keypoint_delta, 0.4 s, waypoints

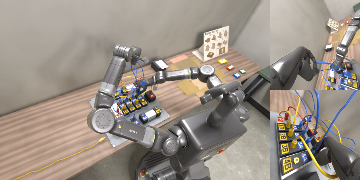R 131 969 800, -12 99 -6, -96 -10 25, 0, tips 15 37 124, 25 60 128, 6 43 122, -11 43 56, -22 42 51. L 66 594 717, 11 96 27, -38 29 -88, 0, tips 17 -38 107, 19 -52 108, 7 -45 63, -10 -43 56, -22 -42 51. Base. Camera 1863, 7 76 64, 100 -10 0

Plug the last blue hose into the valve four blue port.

R498503500505501496505502496t502522492i495479492m499498499r500500500l501500500 L498501500501500497505497505t501491495i501508495m500501502r500500500l501501501 B500500500
